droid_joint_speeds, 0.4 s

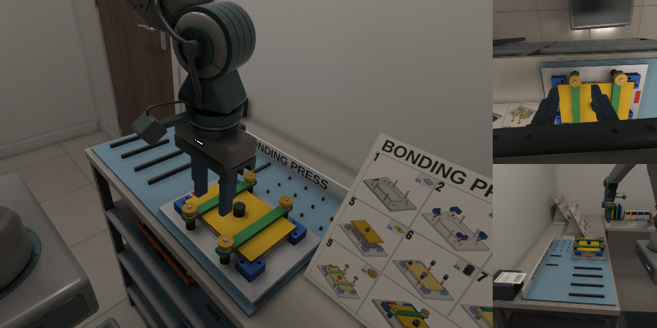R joints -39 28 -89 129 35 57 108, 344 -201 1022, 0 1 -100, -1 100 1, 45. Torso joints 528. Base. Camera 121 -455 1323, 62 54 -58, 69 -72 7

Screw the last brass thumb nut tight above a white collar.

done
